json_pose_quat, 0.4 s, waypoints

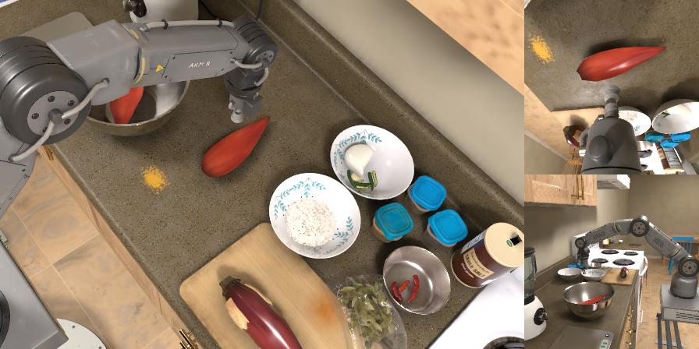R 650 16 1046, -1 0 -100, 99 10 -1, 40. Camera 229 -375 1839, 41 29 -86, 75 -65 14
{"arm": {"position": [0.650, 0.016, 1.046], "rotation": [0.003, -0.670, -0.743, 0.004], "gripper": 0.040}}

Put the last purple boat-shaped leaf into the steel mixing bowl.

{"arm": {"position": [0.652, 0.010, 0.916], "rotation": [0.000, -0.675, -0.737, 0.002]}}
